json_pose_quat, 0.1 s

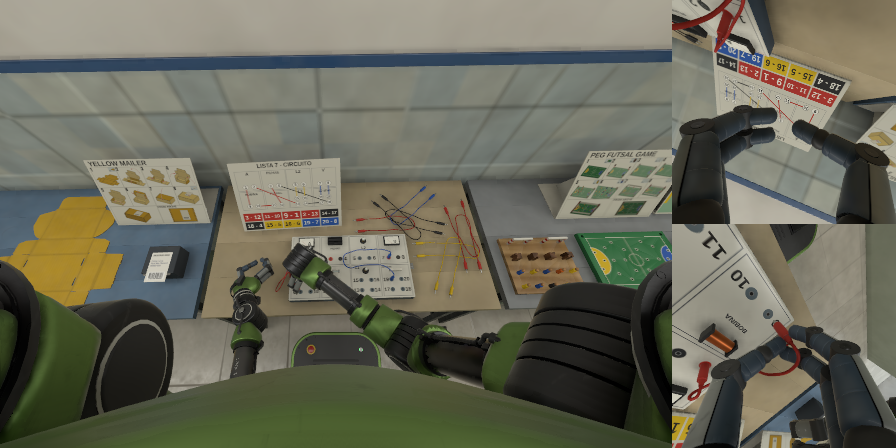R 331 136 110, -28 30 -91, -84 38 39, 0, tips 0 -6 143, 12 14 147, -12 1 143. L 406 265 145, 91 -18 -38, 7 96 -28, 15, tips 0 17 130, 12 -15 131, -12 -16 131. Base. Head 0 62. Camera 95 1 1004, 47 0 -88, 0 -100 0
{"right": {"position": [0.331, 0.136, 0.110], "rotation": [0.043, 0.515, -0.831, -0.206], "gripper": 0.000, "thumb": [0.000, -0.006, 0.143], "index": [0.012, 0.014, 0.147], "middle": [-0.012, 0.001, 0.143]}, "left": {"position": [0.406, 0.265, 0.145], "rotation": [0.538, -0.047, 0.830, -0.138], "gripper": 0.015, "thumb": [0.000, 0.017, 0.130], "index": [0.012, -0.015, 0.131], "middle": [-0.012, -0.016, 0.131]}, "base": [0.000, 0.000, 0.000], "head": [0.000, 1.082]}

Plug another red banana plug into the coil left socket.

{"right": {"position": [0.331, 0.136, 0.100], "rotation": [0.038, 0.516, -0.830, -0.210], "thumb": [0.000, 0.003, 0.139], "index": [0.012, -0.001, 0.141], "middle": [-0.012, -0.001, 0.142]}, "left": {"position": [0.406, 0.264, 0.145], "thumb": [0.000, 0.016, 0.130], "middle": [-0.012, -0.015, 0.131]}}
